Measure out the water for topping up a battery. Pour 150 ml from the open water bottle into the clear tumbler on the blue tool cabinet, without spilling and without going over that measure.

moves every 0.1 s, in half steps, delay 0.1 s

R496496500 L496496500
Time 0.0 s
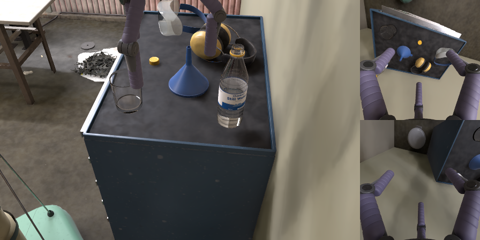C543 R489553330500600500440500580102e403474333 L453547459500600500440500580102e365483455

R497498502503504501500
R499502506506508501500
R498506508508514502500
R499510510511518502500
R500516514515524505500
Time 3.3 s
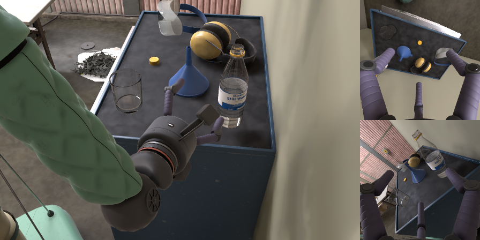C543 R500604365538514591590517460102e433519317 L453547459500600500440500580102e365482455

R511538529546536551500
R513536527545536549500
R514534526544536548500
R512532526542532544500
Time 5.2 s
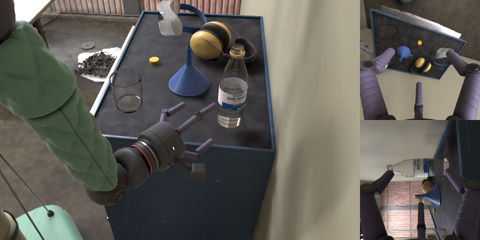C543 R506618376573501568534587463102e440534325 L453547459500600500440500580102e365482455

hold
hold
R504498507
R514502515
R531508530
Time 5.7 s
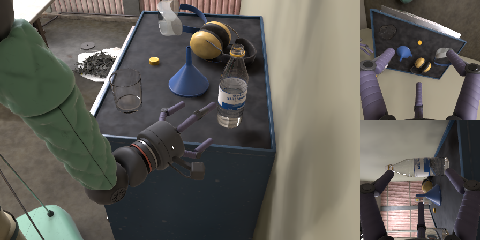C543 R507618376573500568534587463102e440534325 L453547459500600500440500580102e365482455

R547512544
R563512559
R572508568
R566504567
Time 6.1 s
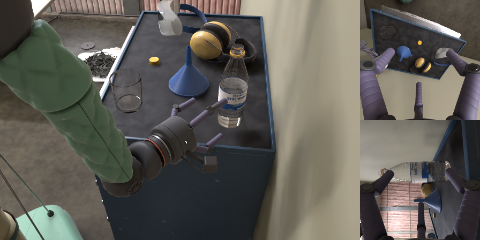C543 R514620382573500569534587463102e443537330 L453547459500600500440500580102e365482455

R555498557
R543496546
R538496538
R530494533
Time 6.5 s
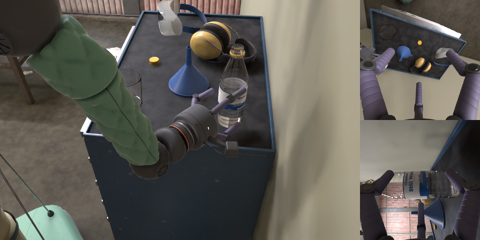C543 R525621393573500568534587463102e447541339 L453547459500600500440500580102e365482455

R523496526500500500500
R512496516
hold
hold
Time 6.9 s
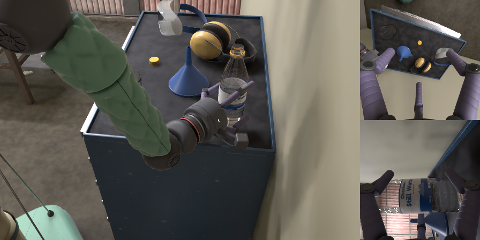C543 R529621397573500569534587464102e448542341 L453547459500600500440500580102e365482455

hold
R498496501500500500477
hold
hold
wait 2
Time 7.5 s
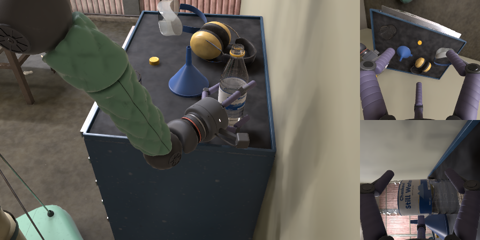C543 R530621397573500569534587464101e448542341 L453547459500600500440500580102e365482455

hold
hold
R496494500500500500494
hold
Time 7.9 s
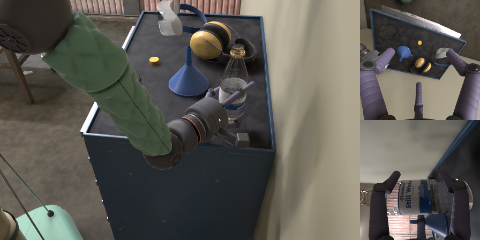C543 R530621397573500568534587463082e448542341 L453547459500600500440500580102e365482455

R497486499
R494474499
R486454497498500497500
R471440495493500493500
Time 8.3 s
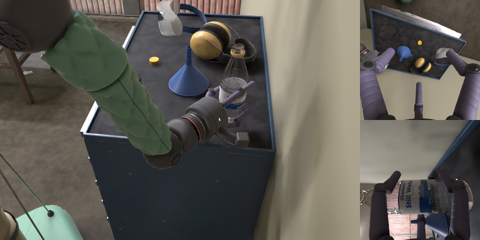C543 R530620397573500568534587463080e448541341 L454547459500600500440500580102e365482455

R449440490485500484500
R429452488476500477500
R419470485472500470500
R419482485468498468500
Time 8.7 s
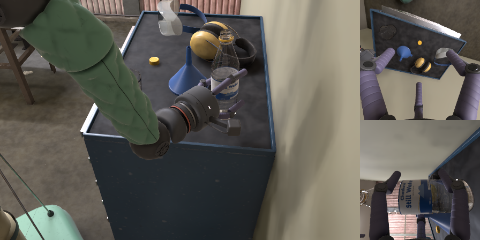C543 R523612396573501568540581457080e445531339 L453547459500600500440500580102e365482455

R422490485467498466500
R425494486467498466500
R425494486467500466500
R425496486468500468500
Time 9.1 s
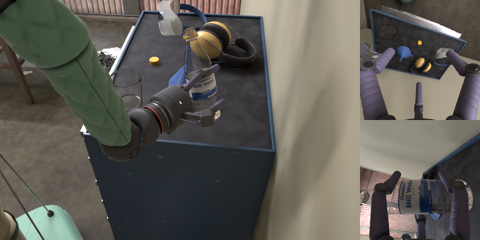C543 R508610393573500568555560442080e440527335 L454547459500600500440500580102e365482455

R428496487465500468500
R433496488465500468500
R439496489465500468500
R444496490468498468500
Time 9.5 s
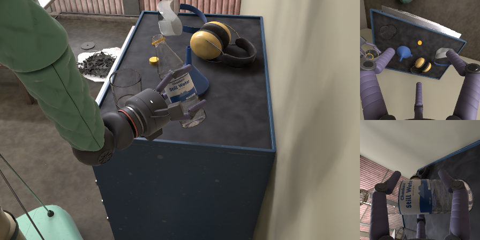C543 R497611391573500568563536432080e437525332 L453547459500600500440500580102e365482455

R452494492468498468500
R462494493467500466500
R473494495465500468500
R485496498465500468500
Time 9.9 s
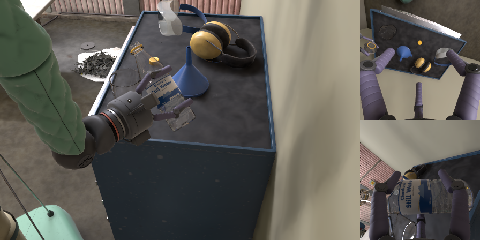C543 R490610389573500568568514428080e435525331 L453547459500600500440500580102e365483455

R490496499469500470500
R496496500470500472500
R496496500475500476500
R497496499477500479500
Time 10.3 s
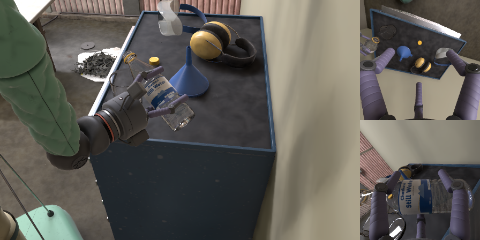C543 R488610389573500568568487427080e434525331 L453547459500600500440500580102e365483455

R496496500483500485500
R497494499488500489500
hold
hold
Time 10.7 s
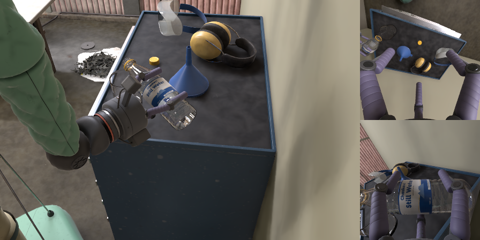C543 R488611389573500568566473430080e433525331 L453547459500600500440500580102e365482455

R498496501499500498500
hold
hold
R496494500
